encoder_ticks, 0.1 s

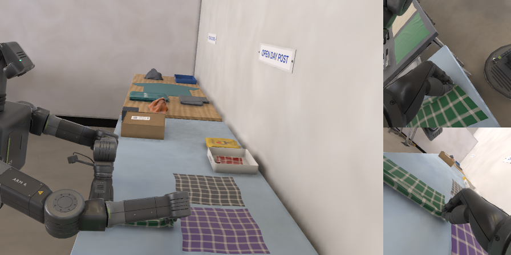R joints 80 24 -65 46 123 -75 -80, 626 -100 37, 0 35 -94, 0 94 35, 0, tips 15 40 125, 21 52 126, 4 51 126, -12 47 122, -27 49 109. L joints 81 6 -74 97 75 -83 -4, 390 -101 36, 0 27 -96, 0 96 27, 0, tips 15 -40 125, 22 -53 126, 3 -51 125, -12 -47 122, -28 -49 109. Torso joints 201. Base. Camera 545 -1159 674, 12 95 -28, 99 -10 10
2962,2322,1307,2566,3443,1190,1138,0,15,40,125,21,52,126,4,51,126,-12,47,122,-27,49,109,2964,2121,1200,3152,2905,1100,2006,0,15,-40,125,22,-53,126,3,-51,125,-12,-47,122,-28,-49,109,201,0,0,2048

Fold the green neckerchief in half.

2946,2326,1320,2539,3452,1174,1103,0,18,64,115,20,38,120,4,44,122,-12,47,122,-27,49,109,2957,2094,1187,3122,2891,1109,2004,0,17,-65,115,20,-37,120,4,-45,122,-12,-47,122,-28,-49,109,201,0,0,2048
